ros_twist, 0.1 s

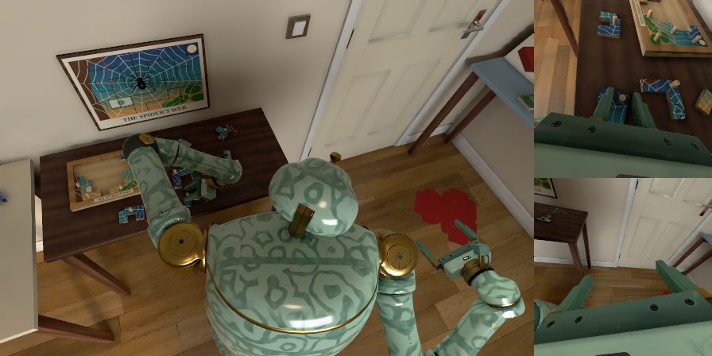R 180 -446 250, 89 17 -43, 36 -85 40, 110. L 403 307 26, -6 73 -68, 100 8 0, 32. Base. Camera -129 121 1035, 51 -9 -85, -1 -100 9

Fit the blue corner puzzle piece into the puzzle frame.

right_twist: {linear: {x: 0.000, y: 0.000, z: 0.000}, angular: {x: 0.00, y: 0.00, z: 0.00}}
right_gripper: {position: 0.110}
left_twist: {linear: {x: 0.000, y: 0.000, z: 0.000}, angular: {x: 0.00, y: 0.00, z: 0.00}}
left_gripper: {position: 0.000}
cmd_vel: {linear: {x: 0.000, y: 0.000}, angular: {z: 0.00}}
